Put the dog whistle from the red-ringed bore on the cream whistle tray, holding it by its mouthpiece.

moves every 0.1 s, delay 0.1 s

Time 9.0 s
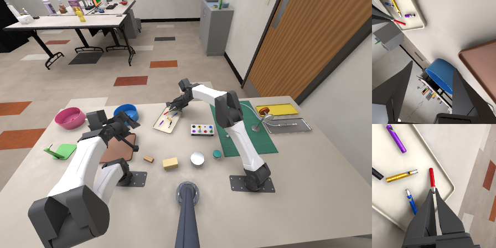C553 R470653394442579519442443558016 L426634346515553584420556479075

hold
R502502501
R502494500
R503482499
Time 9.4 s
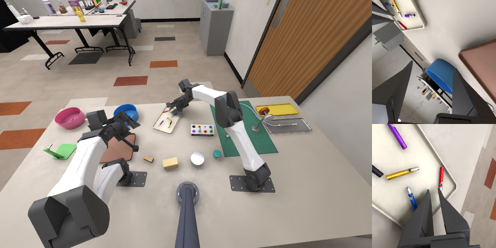C553 R470654394443580520442444559016 L426634346515553584420556479075

R506468496
R509457494
R513457492
R515463490
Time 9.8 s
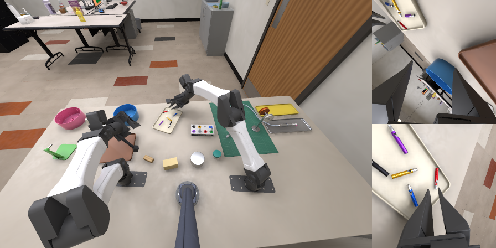C553 R472641392443580520442444559016 L426634346515553584420556479075

R511477493
hold
hold
R501499499
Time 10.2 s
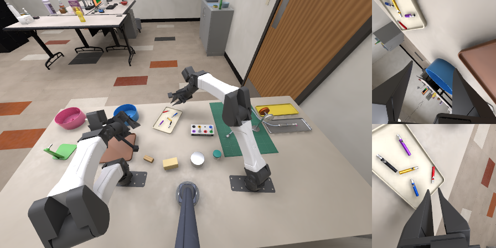C553 R476634390443580520442444559016 L426634346515553584420556479075

hold
hold
hold
hold
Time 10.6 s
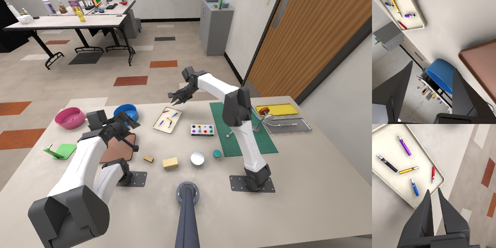C553 R476634390443580520442444559016 L426634346515553584420556479075

hold
hold
hold
hold
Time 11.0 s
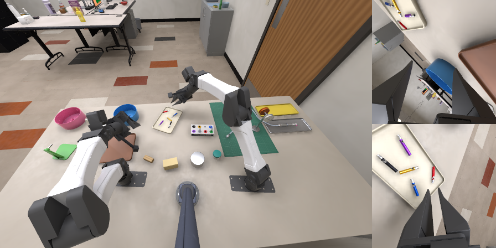C553 R476634390443580520442444559016 L426634346515553584420556479075

done
